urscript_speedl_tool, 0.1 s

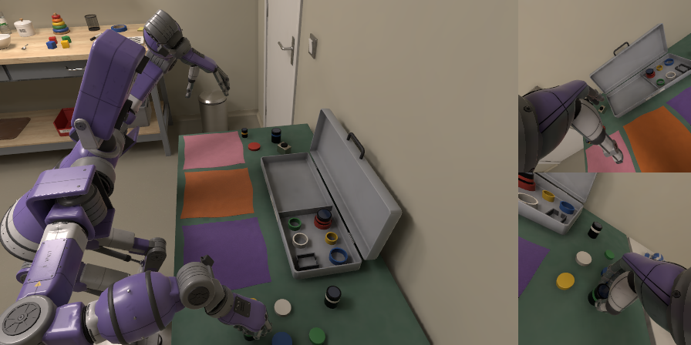R -23 771 348, -1 100 0, 100 1 -9, 25, tips 15 25 124, 24 66 125, 6 65 125, -10 40 61. L -162 447 926, 0 100 0, -98 0 -17, 96, tips 15 12 123, 21 -106 124, 4 -106 125, -13 -107 122. Base. Camera 1613, 0 64 77, 100 0 0

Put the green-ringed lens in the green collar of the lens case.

speedl(in_tool([0.000, 0.000, 0.000, 0.00, 0.00, 0.00]), a=5) # right
rq_move(228) # right
set_thumb([0.000, 0.000, 0.000]) # right
set_index([0.000, 0.000, 0.000]) # right
set_middle([0.000, 0.000, 0.000]) # right
set_ring([0.000, 0.000, 0.000]) # right
speedl(in_tool([0.000, 0.000, 0.000, 0.00, 0.00, 0.00]), a=5) # left
rq_move(0) # left
set_thumb([0.000, 0.000, 0.000]) # left
set_index([0.000, 0.000, 0.000]) # left
set_middle([0.000, 0.000, 0.000]) # left
set_ring([0.000, 0.000, 0.000]) # left
set_base([0.000, 0.000, 0.00])
